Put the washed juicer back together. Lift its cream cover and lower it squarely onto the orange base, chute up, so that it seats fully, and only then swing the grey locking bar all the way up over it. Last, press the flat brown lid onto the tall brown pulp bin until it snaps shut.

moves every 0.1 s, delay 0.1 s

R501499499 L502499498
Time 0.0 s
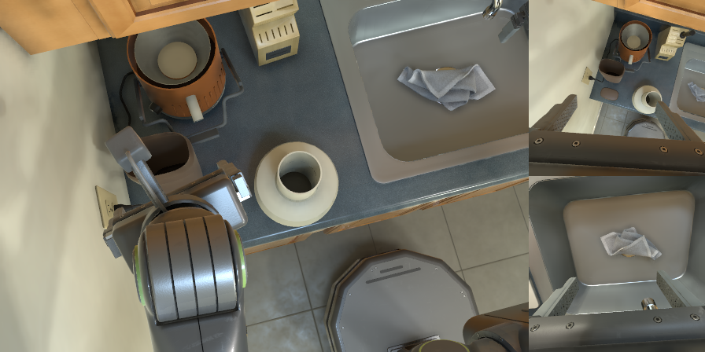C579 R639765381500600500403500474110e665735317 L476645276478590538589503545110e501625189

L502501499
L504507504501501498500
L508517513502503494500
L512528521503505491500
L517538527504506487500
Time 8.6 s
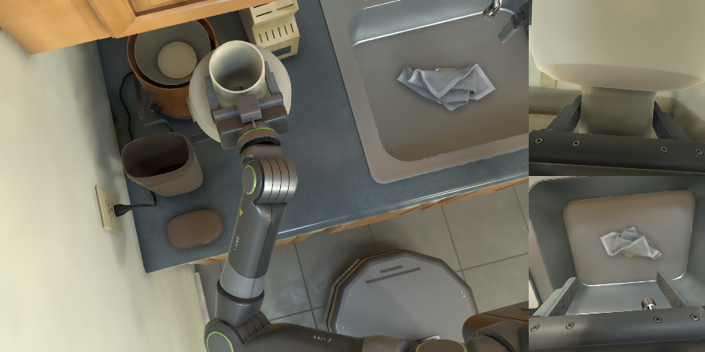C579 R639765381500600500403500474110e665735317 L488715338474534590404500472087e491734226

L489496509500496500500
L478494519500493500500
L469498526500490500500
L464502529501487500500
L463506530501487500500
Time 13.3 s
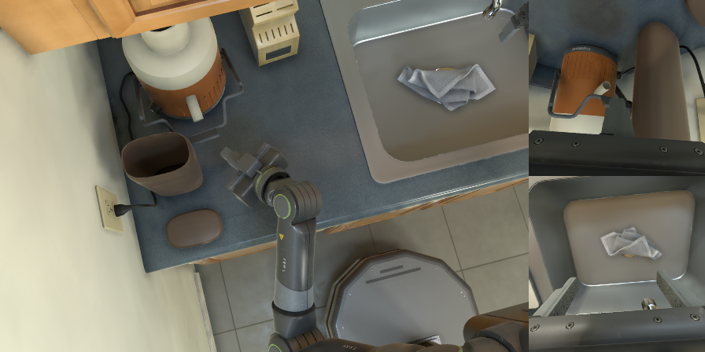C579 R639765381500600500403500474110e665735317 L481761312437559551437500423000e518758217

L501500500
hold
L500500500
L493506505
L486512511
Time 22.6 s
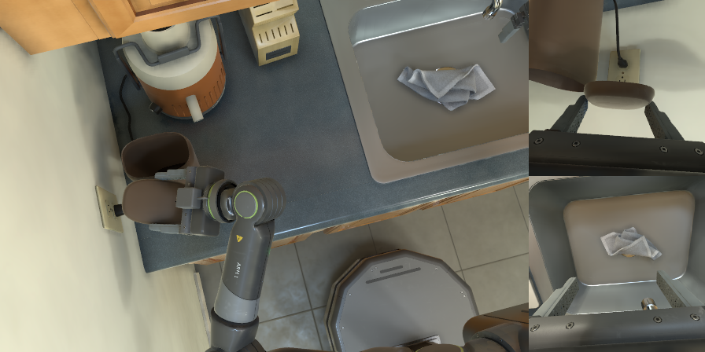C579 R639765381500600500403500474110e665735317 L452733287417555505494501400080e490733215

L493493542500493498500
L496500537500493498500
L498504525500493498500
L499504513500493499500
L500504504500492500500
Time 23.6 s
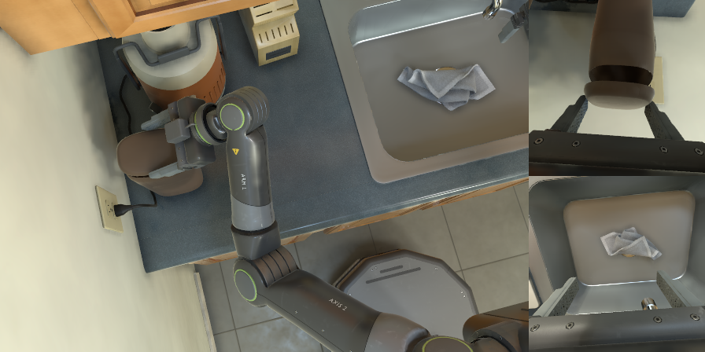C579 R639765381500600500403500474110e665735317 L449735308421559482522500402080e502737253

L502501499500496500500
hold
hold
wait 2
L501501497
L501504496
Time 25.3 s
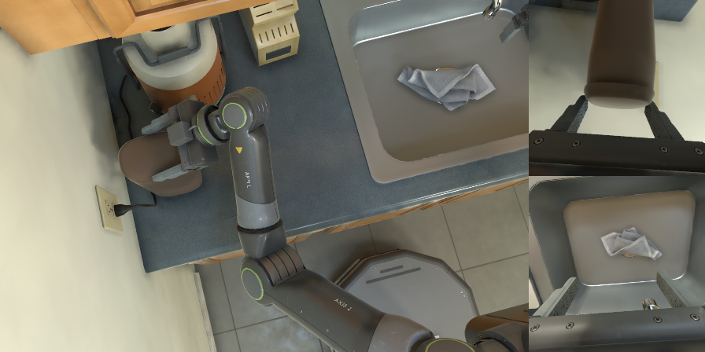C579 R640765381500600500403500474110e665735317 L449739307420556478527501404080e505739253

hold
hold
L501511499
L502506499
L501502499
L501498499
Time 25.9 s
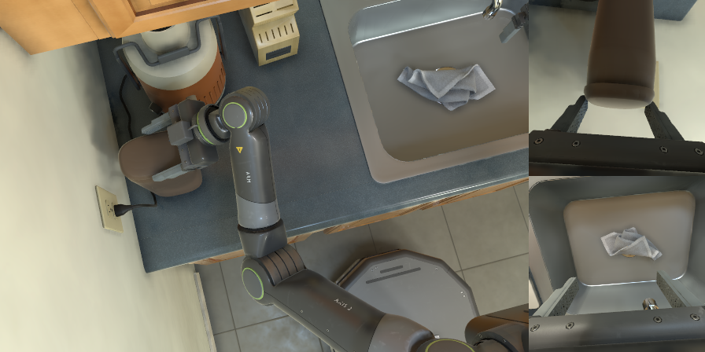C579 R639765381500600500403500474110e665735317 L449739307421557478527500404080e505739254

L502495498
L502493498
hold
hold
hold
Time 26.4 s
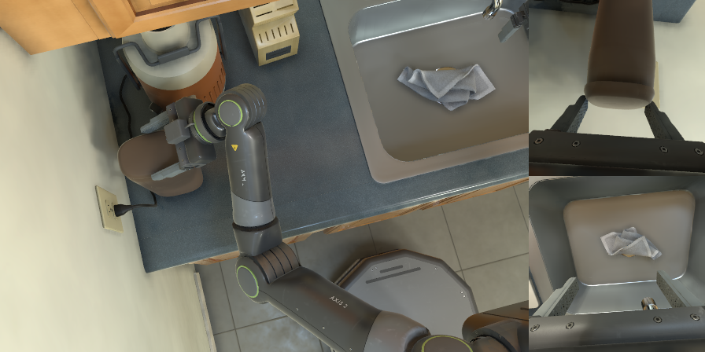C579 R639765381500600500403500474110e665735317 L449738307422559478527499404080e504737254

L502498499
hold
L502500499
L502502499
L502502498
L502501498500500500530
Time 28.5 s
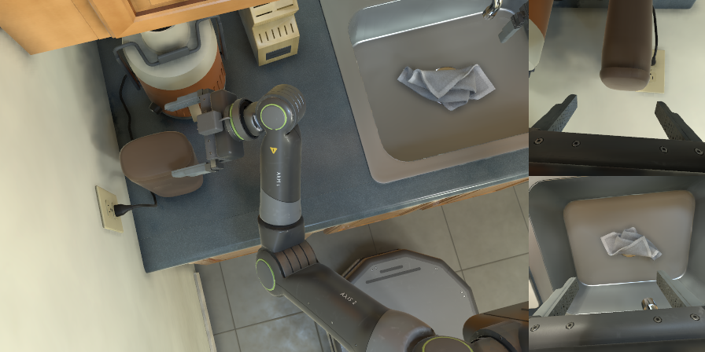C579 R639765381500600500403500474110e665735317 L462730312413548489513501401110e514744257

L536530506500492500500
L527532503500490498500
L519527500500491497500
L510515499500495498500
L504504498
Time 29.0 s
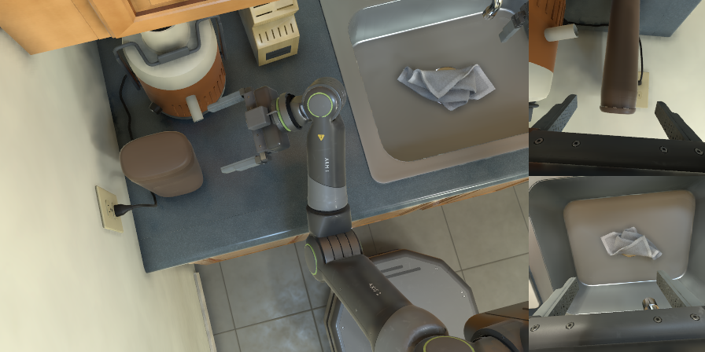C579 R639765381500600500403500474110e665735317 L479744315414546478525500403110e534752262

hold
hold
L500499499
hold
hold
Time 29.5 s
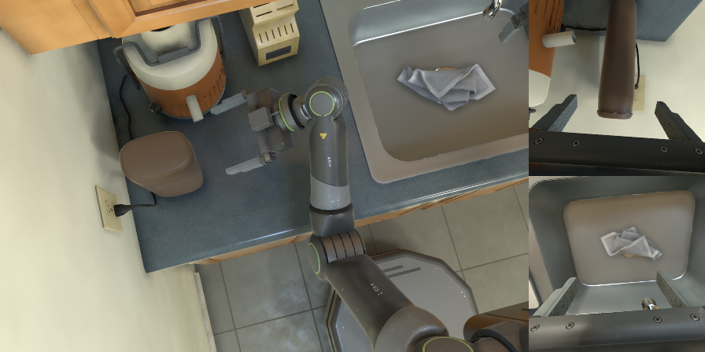C579 R639765381500600500403500474110e665735317 L480745315415547476526500404110e535752263

hold
hold
hold
hold
hold
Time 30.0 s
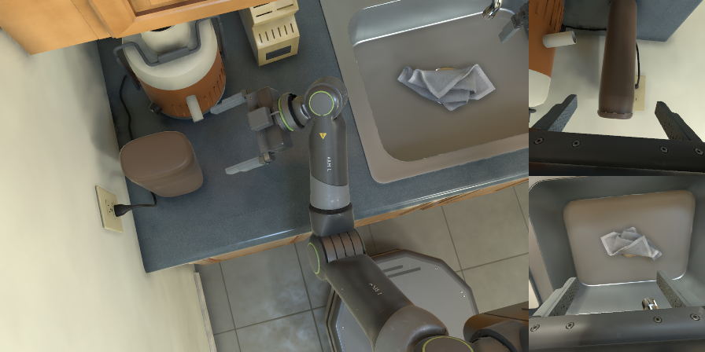C579 R639765381500600500403500474110e665735317 L480745315415547476526500404110e535752263

done
